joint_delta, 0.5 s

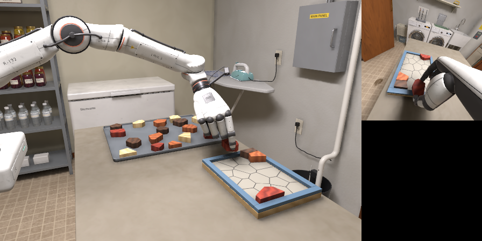R joints -2 60 52 -68 83 107, 846 -130 928, 31 -9 -95, -26 -97 1, 32, tips 21 29 177, 21 104 178, 9 63 92, -15 59 82, -31 59 74. Torso joints 554. Base. Camera 382 -844 1283, 35 88 -32, 93 -38 -2

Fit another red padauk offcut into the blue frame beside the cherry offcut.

R531534450505462468484t501507499i501494499m500500500r500499500l501500500 B500500500
